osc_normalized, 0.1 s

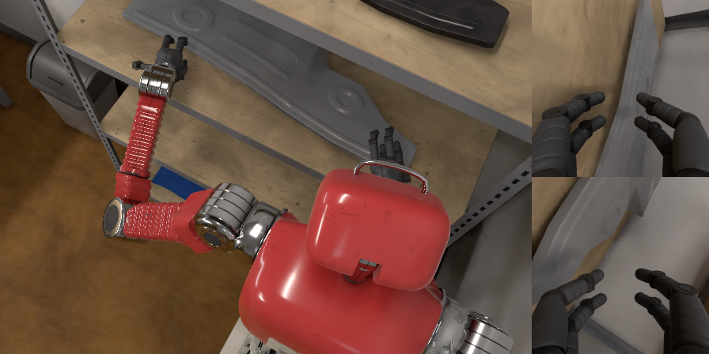R 447 43 1297, 91 35 -22, 0 54 84, 40, tips 18 -29 147, 18 27 147, -18 27 147, -18 -27 147. L 457 657 1220, 77 30 -56, 52 20 83, 40, tips 18 28 147, 18 -28 147, -18 -28 147, -18 28 147. Camera -256 64 2461, 37 15 -92, 47 -88 5

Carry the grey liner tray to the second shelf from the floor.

[-0.026, -0.050, -0.039, 0.031, 0.110, -0.014, 0.36, 0.000, 0.000, 0.000, 0.000, 0.000, 0.000, 0.000, 0.000, 0.000, 0.000, 0.000, 0.000, 0.000, 0.000, 0.000, 0.000, 0.000, 0.000, 0.37, 0.000, 0.000, 0.000, 0.000, 0.000, 0.000, 0.000, 0.000, 0.000, 0.000, 0.000, 0.000]
